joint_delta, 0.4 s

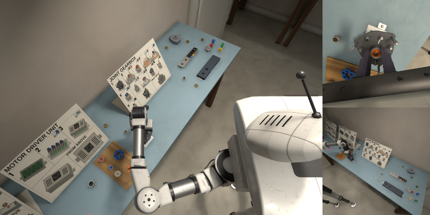R joints -26 99 80 112 77 93 3, 620 -244 947, 0 -6 -100, -100 2 0, 23. Torso joints 581. Base. Camera 513 232 1968, 1 -53 -85, -100 0 -1

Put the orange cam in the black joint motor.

R498488518509518486498492
